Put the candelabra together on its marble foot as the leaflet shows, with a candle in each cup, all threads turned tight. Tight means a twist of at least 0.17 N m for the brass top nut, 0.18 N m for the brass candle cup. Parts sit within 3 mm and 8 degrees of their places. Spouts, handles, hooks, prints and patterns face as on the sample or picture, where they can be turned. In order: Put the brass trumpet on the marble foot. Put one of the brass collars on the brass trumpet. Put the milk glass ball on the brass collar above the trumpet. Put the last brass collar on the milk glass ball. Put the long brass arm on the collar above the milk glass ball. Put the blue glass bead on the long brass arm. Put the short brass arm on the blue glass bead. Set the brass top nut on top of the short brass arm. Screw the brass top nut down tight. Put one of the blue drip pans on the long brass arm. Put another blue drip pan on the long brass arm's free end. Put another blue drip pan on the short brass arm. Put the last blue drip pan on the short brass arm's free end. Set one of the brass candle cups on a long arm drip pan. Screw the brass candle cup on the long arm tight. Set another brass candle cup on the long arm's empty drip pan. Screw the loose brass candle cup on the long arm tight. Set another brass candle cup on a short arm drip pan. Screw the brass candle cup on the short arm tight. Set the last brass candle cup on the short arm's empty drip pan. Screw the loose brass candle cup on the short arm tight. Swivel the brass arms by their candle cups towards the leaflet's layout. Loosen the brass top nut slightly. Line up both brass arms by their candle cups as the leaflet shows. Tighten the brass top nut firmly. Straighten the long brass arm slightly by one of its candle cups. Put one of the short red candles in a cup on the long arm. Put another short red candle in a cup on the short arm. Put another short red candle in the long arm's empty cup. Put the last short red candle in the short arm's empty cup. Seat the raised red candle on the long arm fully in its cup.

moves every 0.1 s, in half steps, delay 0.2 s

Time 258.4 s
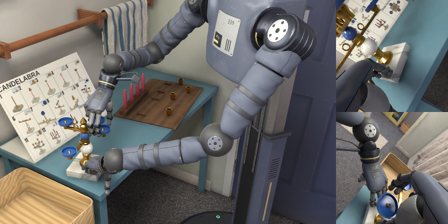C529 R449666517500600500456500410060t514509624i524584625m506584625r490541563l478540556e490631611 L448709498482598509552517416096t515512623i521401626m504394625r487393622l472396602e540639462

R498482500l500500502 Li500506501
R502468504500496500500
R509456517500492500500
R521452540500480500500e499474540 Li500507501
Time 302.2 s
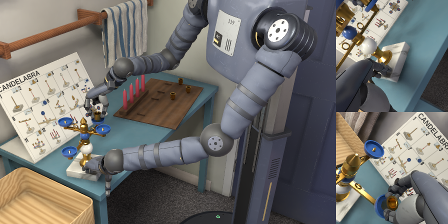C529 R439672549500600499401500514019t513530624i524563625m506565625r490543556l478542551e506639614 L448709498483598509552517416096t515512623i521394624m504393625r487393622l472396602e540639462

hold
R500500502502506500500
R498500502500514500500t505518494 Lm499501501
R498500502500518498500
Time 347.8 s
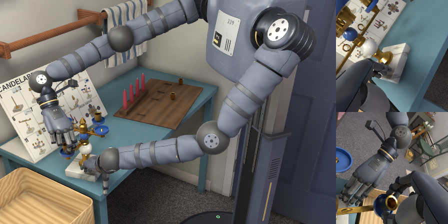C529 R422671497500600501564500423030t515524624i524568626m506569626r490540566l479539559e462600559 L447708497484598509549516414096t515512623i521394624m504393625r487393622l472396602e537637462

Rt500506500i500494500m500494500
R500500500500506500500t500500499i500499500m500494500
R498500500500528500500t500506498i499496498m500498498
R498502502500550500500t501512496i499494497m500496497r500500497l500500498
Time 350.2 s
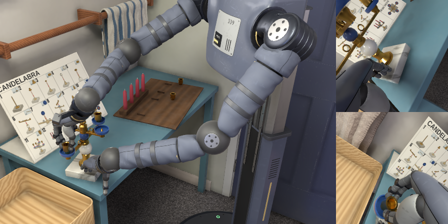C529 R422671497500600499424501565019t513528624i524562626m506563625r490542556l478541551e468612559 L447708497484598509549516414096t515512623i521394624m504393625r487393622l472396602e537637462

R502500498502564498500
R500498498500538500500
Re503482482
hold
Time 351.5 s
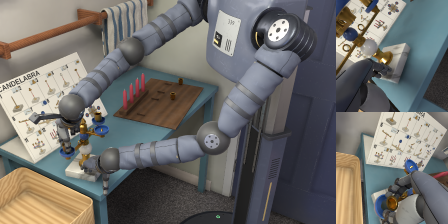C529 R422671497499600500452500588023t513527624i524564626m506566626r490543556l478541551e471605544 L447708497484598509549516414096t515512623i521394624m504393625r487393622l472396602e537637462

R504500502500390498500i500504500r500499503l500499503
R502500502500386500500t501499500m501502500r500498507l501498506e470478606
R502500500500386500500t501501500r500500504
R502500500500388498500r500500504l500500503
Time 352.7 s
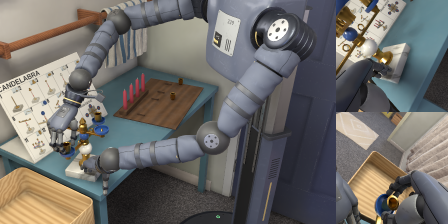C529 R423672497501600501452501412033t515523624i524571626m507571626r490541565l478539559e457593588 L447708497484598509549516414096t515512623i521394624m504393625r487393622l472396602e537637462

R500498498500448500500
R502498498500440500500e514544473
R500500498500428500500e518550449
R502502502500420500500
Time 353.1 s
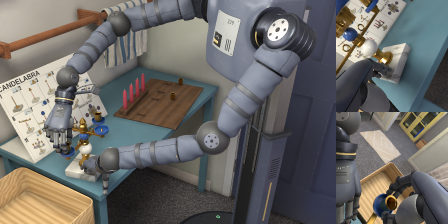C529 R422671497500600501484501401033t515523624i524571626m507571626r490540566l478539559e458596586 L447708497484598509549516414096t515512623i521394624m504393625r487393622l472396602e537637462

R502502500500422500500
R500500498500430502500
R500498498500448502500
R500498500502474500500
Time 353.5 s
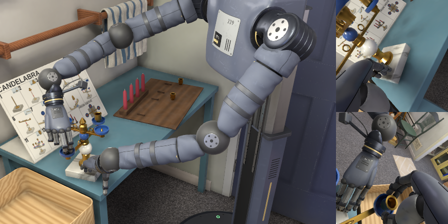C529 R422671497500600500544500410033t515523624i524571626m507571626r490540566l478539559e461602571 L447708497484598509549516414096t515512623i521394624m504393625r487393622l472396602e537637462

hold
hold
hold
hold
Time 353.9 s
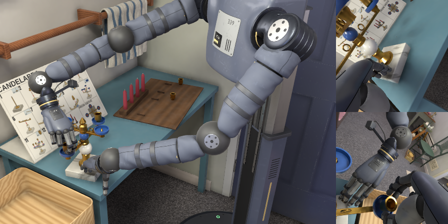C529 R423671496500600500565500424033t515523624i524571626m507571626r490540566l478539559e463600558 L447708497484598509549516414096t515512623i521394624m504393625r487393622l472396602e537637462

R500498500498500502500t500503500i500495499m500496499 L500504498
R500498500498498502500t500505500i500494499m500494499 L502508498
Ri500495500m500494500 L500508500
R502500500500498500500t500504500i500496500m500495500 L500508500
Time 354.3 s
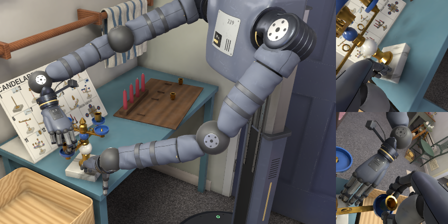C529 R422671497500600500565500424031t515524624i524570625m507570626r490540566l478539559e462600559 L447708497484598509549516414096t515512623i521394624m504393625r487393622l472396602e537637462

R500500500t500499500i500496500m500495500
R500500500500504500500i500495500m500499500 Lm500500501
R498500500500526500500t500505499i499499500m500498499
R498502502500550500500t501514497i499497499m499496498r500500498l501500499
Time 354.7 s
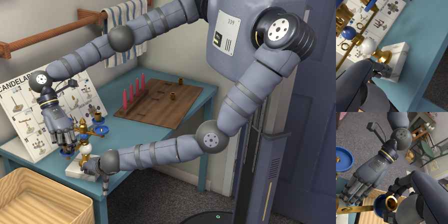C529 R423671497499600500566500425023t515526625i524564625m507564626r490540566l478539559e463600558 L447709497483598509549516414096t515512623i521394624m504393625r487393622l472396602e537637463

R498502504500566500500t502518495i499496498m499494497r500500497l501500497
R498500502500578500500t502515496i499495498e492502596
R500500500500580500500t501516496i498492498m500491497r500500497l501500497
R500500500498574500500t501517495i498491497m500490496r500500497
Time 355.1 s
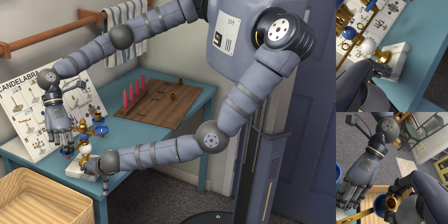C529 R422671497499600501538501407020t515528624i524564625m506564625r490540564l479539558e461603574 L447709497483598509549517414096t515512623i521394624m504394625r487393622l472396602e537637463

R500500500498566500500t501519494i498490497l500500498
R500500500498562498500i499491497r500500497l500500498e500492526 Lm499501501
R500500500500564498500l500500498e511520519
R500500498500568500500t502515496i499493498m500492497r500501497l500501498e523548510
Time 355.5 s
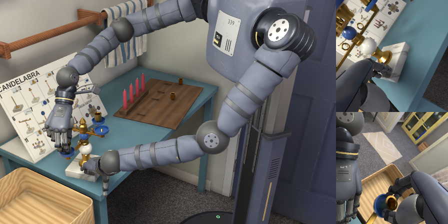C529 R422671497499600501488501401020t515529624i523563625m506563625r490540561l479540555e460600588 L447709497483598510549517415096t515512623i521394624m504393625r487393622l472396602e537637463

R500500498500572500500t502514496l500501498e532566499
R500500500500582500500t503517495m500490496e533566483
R498500500500594500500t503519494i498491497r500501499l500501499 Lm499500500
R498500498500604500500
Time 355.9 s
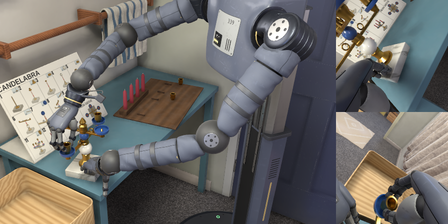C529 R423671497500600501443500418020t514529624i524563625m506564625r490541558l479540553e464609590 L447709497483598510549517414096t515512623i521394624m504394626r487393622l472396602e537637463

R498500500502610500500r499501499l500501499
R498500500502600500500m499490496r499501499e519518411
R500500500502584500500
R500500500502556500500e505494442
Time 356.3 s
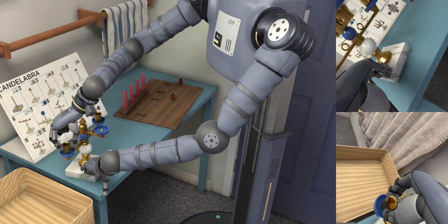C529 R422671497500600500401500487020t515529624i523563625m507563625r490542556l478541551e470619579 L447709497483598510549517414096t515512623i521394624m504394625r487393622l472396602e537637463

R500500500502526498500
hold
Rt502516496i499493498m500491497r500501500
Rt501512496i500494498m500493497
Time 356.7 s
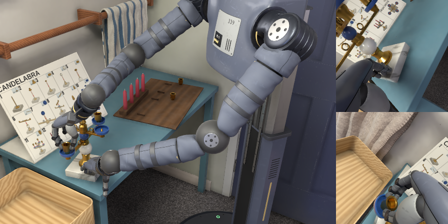C529 R423671497500600500404500529019t514529624i523563625m506563625r490542556l478542551e471619567 L447709497483598510549517414096t515512623i521394624m504394625r487393622l472396602e537637463

Rt501506498i500497499m500496498
R500500500500498500500t500501500i499500500m499500500r500499500
Rt500499500i499502500m500501500
R500500500500496500500t500498500i500503500m500503500
R500500500500482500500t500497500i500503500m500504500
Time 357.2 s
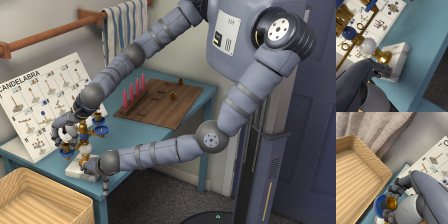C529 R423671497500600500405500530021t515528624i524563625m506564625r490543556l478542551e471619567 L447709497483598510549517414096t515512623i521394624m504394625r487393622l472396602e537637463

R498500500500460500500t500496500i500503500m500504500 Lm500500501
R498502502500434500500t500498500i500503500m500503500r500500501l500499501
R500502502500410498500r500498503e480480581
R500502502500398498500i500502500r500499506l501498505
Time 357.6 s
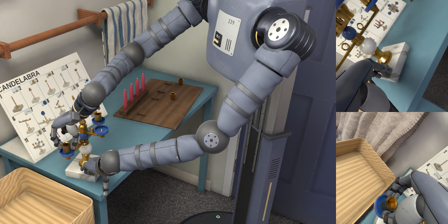C529 R422671496500600500401500514028t514524624i523567625m506568625r490542556l478542551e470619571 L447709497483598510549517414096t515512623i521394624m504393625r487393622l472396602e537637463

R498500502498396500500r500499504l501499504
R500500500498402500500l501498504e474452550
R500500500498416500500r500500502l501499503
R496500502498426498500 Lm499500500
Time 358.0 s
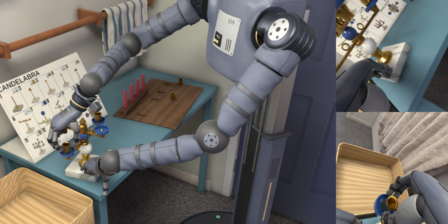C529 R423671497500600501417501444031t514523624i523570625m506570625r490540561l478540555e466614587 L447709497483598510549517414096t515512623i521394624m504394626r487393622l472396602e537637463

R496500502500430498500t501500500r500500502
R496498502500434500500r500500502l500500502
R498500500498434500500r500500502 Lm499500500
R498500500500430500500r500500502
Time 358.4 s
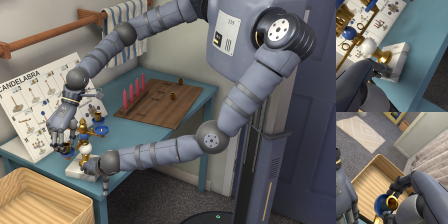C529 R423671497500600501463501407032t515523624i523570625m506570625r490540563l479539558e462605590 L447709497483598510549517414096t515512623i521394624m504394625r487393622l472396602e537637463

R498500498500422500500
R498500498500418500500
R500502498498424500500
R500500498500434500500
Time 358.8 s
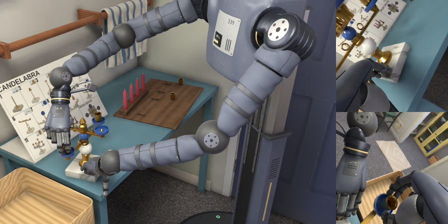C529 R422671497499600501515501401032t515523624i523570625m506570625r490540566l479539559e462606581 L447709497483598510549517414096t515512623i521394624m504394625r487393622l472396602e537637463

R500500500500458500500
R500500502500484500500
Lm500501500
hold
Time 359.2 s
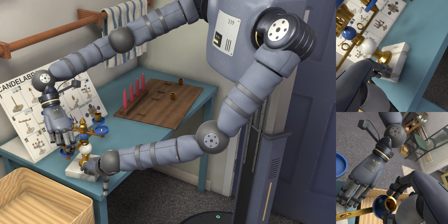C529 R423671496500600499559500419032t515523624i523570625m506570625r490540566l479539559e462603563 L447709497483598510549517414096t515512623i521394624m504393625r487393622l472396602e537637463

hold
hold
Lm500500501
R498502500
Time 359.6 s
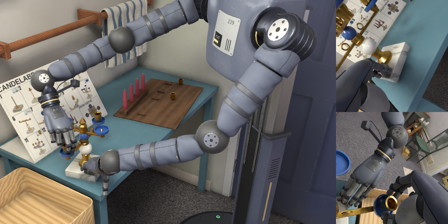C529 R423671497500600500560500420032t515523624i523570625m506570625r490540566l479539559e462603563 L447709497483598509549517414096t515512623i521394624m504394625r487393622l472396602e537637463

hold
hold
R500502500500498500500t500502500i500498500m500497500
Rt500504500i500496500m500495500
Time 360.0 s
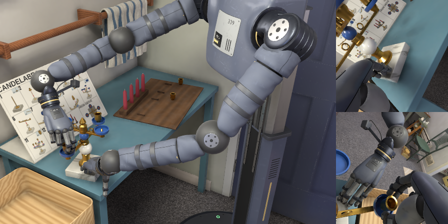C529 R422671497500600500560500420032t515523624i523570625m506570625r490540566l479539559e463603563 L447709497483598510549517414096t515512623i521394624m504393625r487393622l472396602e537637463

R498502498500498500500t500504500i500496500m500495500
R498500500t500504500i500496500m500495500
Rt500499500i500496500m500495500 Lm499501501
Ri500496500m500495500
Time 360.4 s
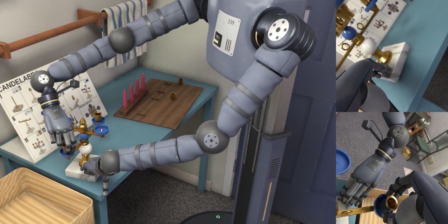C529 R422672497500600500561500420025t515526624i523567625m506565625r490540566l479539559e463603561 L447709497483598510549517414096t515512623i521394624m504394625r487393622l472396602e537637463

R500502500500502500500t500501500i501500500m500499499
R498502500502506500500t500510498i500498499m500497498r500500499
R498502502502526500500t501518496i499494498m500494497r500500497l501501498
R500500500500548500500t502521494i498491497m500491496e492514580
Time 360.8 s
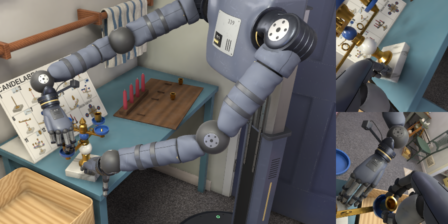C529 R423671497500600500560500420023t515525624i524564625m506562626r490540566l479539559e463603562 L447709497483598510549517414096t515512623i521394624m504394626r487393622l472396602e537637463

R500500502498568500500r500500497l501500497
R500500500498580500500t502520494i499491497m500490496r500500497l500500497
R500500500498576498500 Lm499500500
R500500498498562498500r500500497l500500498e498490550
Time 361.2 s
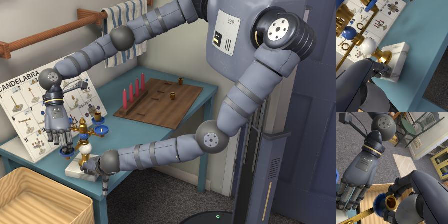C529 R422672497499600501531501405019t515528624i523563625m506562625r490540563l479539557e462605576 L447709497483598510549517414096t515512623i521394624m504394626r487393622l472396602e537637463

R500500498500536500500l500501498
Rr500501497l500501498
R500500498500502500500
Rt503520494r500501498l500501498
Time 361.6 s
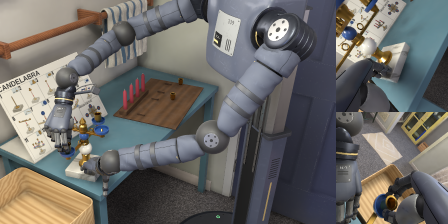C529 R422672497500600500488500401019t515528624i524563625m507562625r490540560l479539554e461604587 L447709497483598510549517414096t515512623i521394624m504394625r487393622l472396602e537637463

hold
R500500498500502500500
R500500498500516500500r499501499l500501499
R500500500500534500500
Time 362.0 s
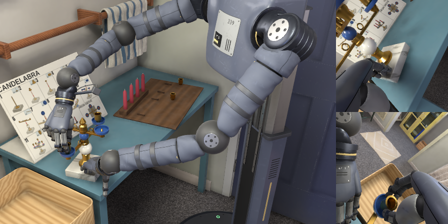C529 R422672497500600500485500401019t515528624i524563625m507562625r490541557l478541551e461604588 L447709497483598510549517414096t515512623i521394624m504394625r487393622l472396602e537637463

R500500500500550500500e507512515
R500500500500562500500 Lm500499500
R500500498500560500500
R500500498500548500500t505520494r500501500
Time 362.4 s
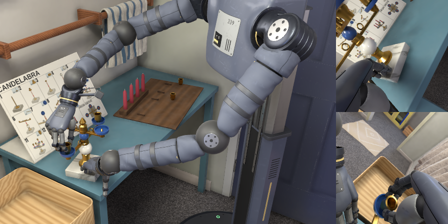C529 R422672497500600500458500409019t514528624i524563625m507562625r490542556l478542551e462605590 L447709497483598510549517414096t515512623i521394624m504394625r487393622l472396602e537637463

R498498498500528500500
Lm500500501
hold
R498498498500502500500
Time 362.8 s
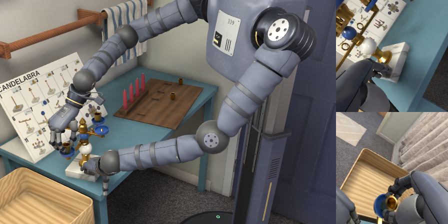C529 R422672497500600500433500425019t515528624i524563625m507563625r490543556l478542551e464608590 L447709497483598510549517414096t515512623i521394624m504393625r487393622l472396602e537637463

hold
Lm499500500
hold
R500500498500508500500
R500500498500518500500
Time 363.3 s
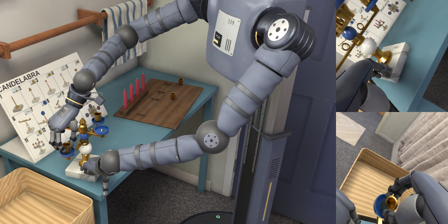C529 R422672497500600500433500426019t515528624i524563625m507563625r490543556l478542551e464609590 L447709497483598510549517414096t515512623i521394624m504394625r487393622l472396602e537637463

R500500498500522500500
R500500498500520500500
R500500498500512500500
Rt506520494i498492498m499489496
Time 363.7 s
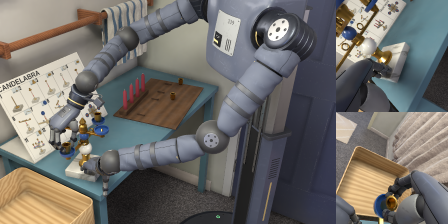C529 R422672497500600500424500435019t515528624i524562625m507563625r490543556l478542551e464610589 L447709497483598510549517414096t515512623i521394624m504394625r487393622l472396602e537637463

R500500498500502500500
hold
hold
R498500500500526500500
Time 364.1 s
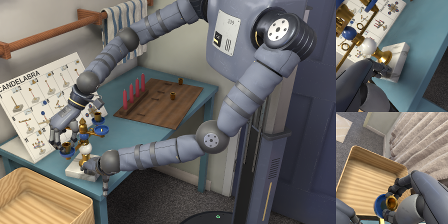C529 R423672497500600500422500437019t515528624i524562625m506563626r490543556l478542551e465611589 L447709497483598510549517414096t515512623i521394624m504394625r487393622l472396602e537637463

R498500500500552500500
R500500498502562500500
R500500498502560500500t507521493
R500500500500538500500
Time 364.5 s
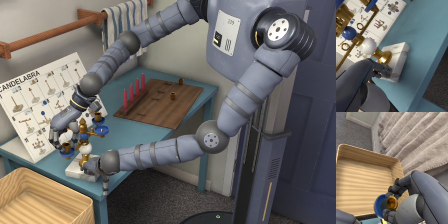C529 R422672497500600500409500458019t515528624i524562625m506563626r490543556l478542551e466613586 L447709497483598510549517414096t515512623i521394624m504394625r487393622l472396602e537637463

hold
hold
R498500500502510500500
R498500500502520500500t508520494m499487495
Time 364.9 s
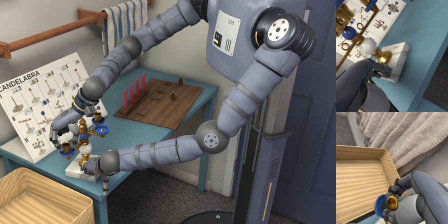C529 R423672497500600499402500479019t514529624i524562625m506563626r490543556l478542551e468616581 L447709497483598510549517414096t515512623i521394624m504393625r487393622l472396602e537637463

R500500500500522500500
R500500500500522500500
hold
hold
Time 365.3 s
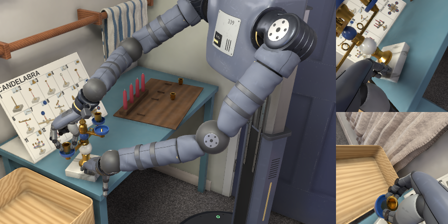C529 R422672497500600500400500492019t514529624i524562625m506564626r490543556l478542551e468617578 L447709497483598510549517414096t515512623i521394624m504393625r487393622l472396602e537637463

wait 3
R500498502
hold
hold
R500500502500512500500
R500500502500520500500
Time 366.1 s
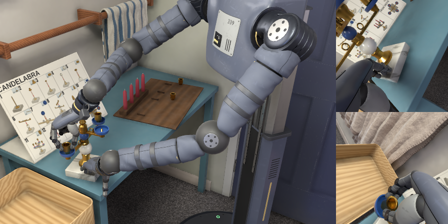C529 R422672497500600500400500495019t514529624i524562625m506564626r490543556l478542551e469617577 L447709497483598510549517414096t515512623i521394624m504393625r487393622l472396602e537637463

R500498502500522500500t509520494m499486494e500498480
R500498502500522500500
R500498500500514500500
hold
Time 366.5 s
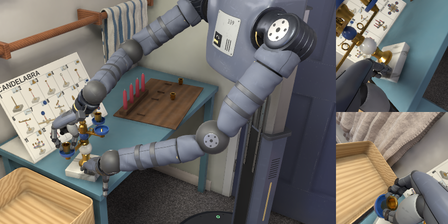C529 R422672497500600500400500508018t514529624i524562625m505563626r490543556l478542551e469618574 L447709497483598510549517414096t515512623i521394624m504393625r487393622l472396602e537637463

hold
Lm500501501
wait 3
R500498502500512500500
R500498502500520500500
R500498500500522498500t510519493m501487494
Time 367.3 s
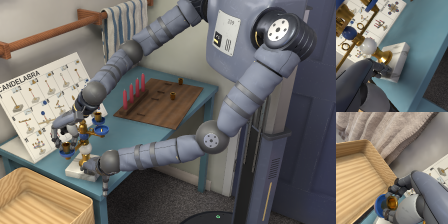C529 R422672497500600500401500511018t514530624i524562625m505563626r490543556l478542551e469618572 L447709497483598510549517414096t515512623i521394624m504394625r487393622l472396602e537637463

R500498500500522500500
R500498502500514500500 Lm499501500
R500498500500506500500
hold
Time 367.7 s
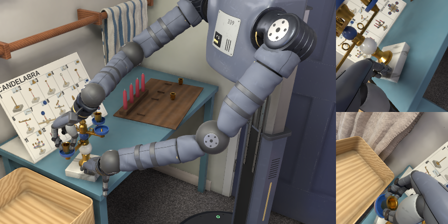C529 R422672497500600500403500524018t514530624i524562625m506563626r490543556l478542551e470618568 L447709497483598510549517414096t515512623i521394624m504393626r487393622l472396602e537637463

hold
R500496500t506510498i499496499m500493497 Lm499501501
Rt499500500i500499500m500499500
Rt500498500i500502500m500501500
Rt500498500i500503500m500502500
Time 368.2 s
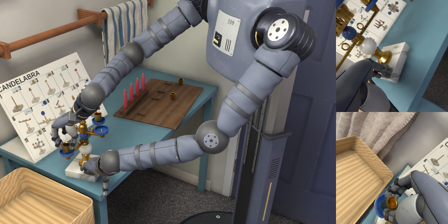C529 R422671497500600500404500527019t514529624i525562625m506564626r490543556l478542551e470618568 L447709497483598510549517414096t515512623i521394624m504394625r487393622l472396602e537637463

R500498502t501497500i500504500m500503500
Rt501493500i500508500m500509499r500499502l500499501
Rt501493500i499509500m500509499r500497503l501497503
Ri499506500m500506499r500498506l500499504
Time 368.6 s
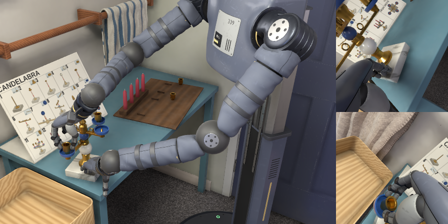C529 R423671497500600500404500528026t514526624i525566625m506567627r490543556l478542551e470618568 L447709497483598510549517414096t515512623i521394624m504394625r487393622l472396602e537637463

Rm500501499r500499504l501499503
Rm500499500r500500503l501499505
Ri499500500r500500502
R500500500r500500502l500500504 Lm500501500
